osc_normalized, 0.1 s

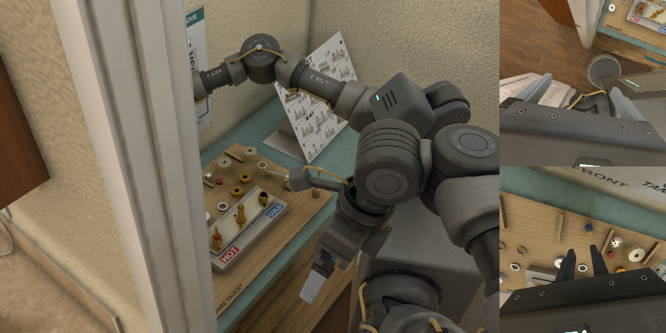R 635 -313 125, -1 1 -100, 3 -100 -1, 28. L 196 244 554, 21 2 -98, -36 -93 -10, 110. Base. Camera 217 658 1129, 16 -70 -69, -98 -21 0

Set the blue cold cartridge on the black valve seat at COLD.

[0.016, -0.021, -0.053, 0.002, 0.012, -0.022, 0.50, 0.000, 0.000, 0.000, 0.000, 0.000, 0.000, -1.00, 0.000, 0.000, 0.000]
